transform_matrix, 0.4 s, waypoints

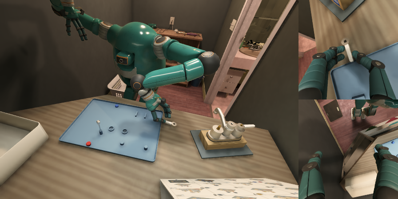R 291 -241 310, 0 1 -100, 0 100 1, 126, tips 0 -75 146, 12 74 147, -12 74 147. L 323 430 47, -22 59 -78, 95 -4 -30, 17, tips 0 18 145, 12 -16 147, -12 -17 147. Base. Camera 783 594 545, -67 -39 -63, -55 83 7
right matrix: -1.000 0.002 -0.002 0.291 0.001 1.000 0.012 -0.241 0.002 0.012 -1.000 0.310; gripper: 0.126; thumb: 0.000 -0.075 0.146; index: 0.012 0.074 0.147; middle: -0.012 0.074 0.147
left matrix: 0.205 0.954 -0.217 0.323 0.806 -0.039 0.590 0.430 0.555 -0.296 -0.777 0.047; gripper: 0.017; thumb: 0.000 0.018 0.145; index: 0.012 -0.016 0.147; middle: -0.012 -0.017 0.147
base: 0.000 0.000 0.000

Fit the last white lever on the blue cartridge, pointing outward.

right matrix: -1.000 0.001 -0.002 0.291 0.001 1.000 0.012 -0.241 0.002 0.012 -1.000 0.310
left matrix: 0.185 0.957 -0.223 0.322 0.806 -0.018 0.592 0.428 0.563 -0.289 -0.775 0.026; middle: -0.012 -0.016 0.147
